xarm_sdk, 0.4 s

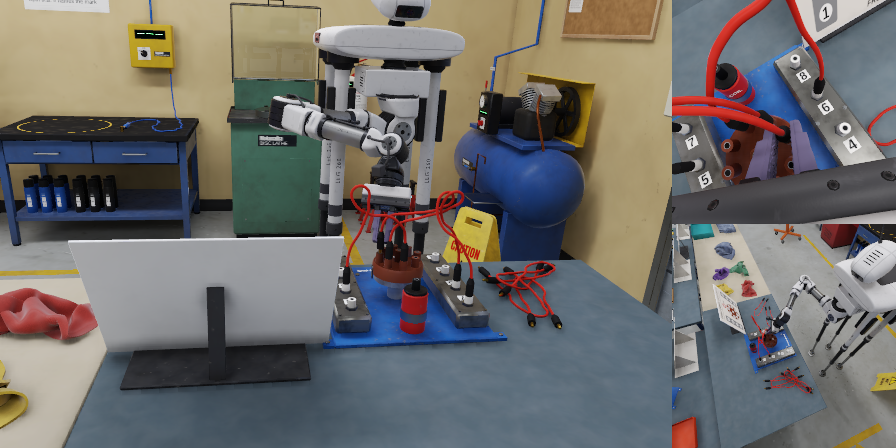R 734 -139 164, 55 -20 -81, -33 -94 1, 16. Base. Camera 1870 -416 605, -93 14 -33, 14 99 4
arm.set_servo_cartesian([734.3, -138.9, 163.7, 179.5, -35.9, -18.8])
arm.set_gripper_position(120)
base.move(0.0, 0.0, 0.0)

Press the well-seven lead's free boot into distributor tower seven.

arm.set_servo_cartesian([737.0, -140.2, 142.1, 179.4, -36.1, -18.9])
arm.set_gripper_position(0)
base.move(-0.1, -0.1, 0.0)
